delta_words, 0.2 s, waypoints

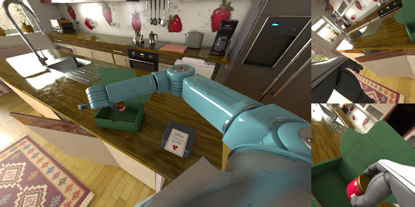R -199 386 404, 0 98 20, -2 -20 98, 50, tips 15 15 124, 21 80 126, 4 80 125. L -547 216 -13, 0 100 0, 52 0 -85, 96, tips 15 12 123, 21 -106 124, 4 -106 125. Base. Head -32 43. Camera 521, 0 68 74, 100 0 0

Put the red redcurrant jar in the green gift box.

R left 51 down 1 away 14 tipaway 0 close 15t501517498i499489499m500494499 L right 0 tipaway 0 B500500500
